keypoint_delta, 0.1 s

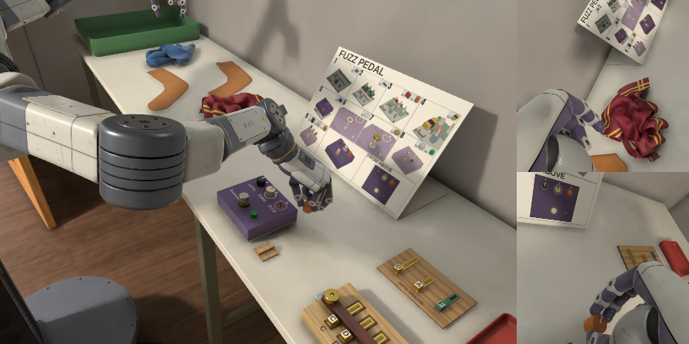R 117 552 633, 0 100 0, 98 0 -22, 14, tips 15 31 124, 23 59 125, 6 60 125, -9 40 60, -21 39 54. L -254 301 1184, 1 100 -1, -99 1 14, 36, tips 15 -12 125, 14 -82 125, 6 -44 74, -10 -40 66, -22 -39 60. Base. Camera 627, 1 60 80, 100 -1 0

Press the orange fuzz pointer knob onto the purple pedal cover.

R472487509513500489487500511t502522492i498489496m500489495r499501497l500501498 L500500500504499499495500501t500500500m499500500r500500500l500500501 B500500500
